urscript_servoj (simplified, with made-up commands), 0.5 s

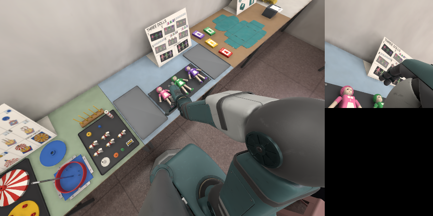R joints -68 21 136 -34 6, 228 478 992, 6 34 -94, 43 84 33, 96, tips 15 -13 123, 21 105 124, 4 106 125. Torso joints 673. Base. Head 53 66. Camera -24 221 1601, 24 33 -91, 80 -60 0
servoj([-1.1954, 0.3637, 2.3787, -0.5921, 0.1101])
rq_move(0)
set_thumb([0.015, -0.013, 0.123])
set_index([0.021, 0.105, 0.124])
set_middle([0.004, 0.106, 0.125])
set_torso([0.673])
set_base([0.000, 0.000, 0.0000])
set_head([0.9297, 1.1509])

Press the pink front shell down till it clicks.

halt
